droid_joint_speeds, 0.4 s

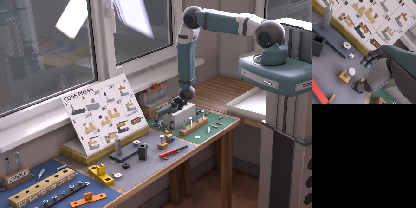R joints 63 77 102 -37 5, 301 -439 106, 6 0 -100, 39 -92 2, 52, tips 15 13 124, 24 80 125, 6 80 125. Torso joints 882. Base. Camera 1250 1266 1070, -43 -81 -39, -87 49 -5

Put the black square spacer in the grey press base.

[-0.41, 0.04, -0.27, 0.25, -0.26, 0.46, 0.000, 0.000, 0.000, 0.000, 0.000, 0.000, 0.000, 0.000, 0.000, 0.000, 0.000, 0.000, 0.000]
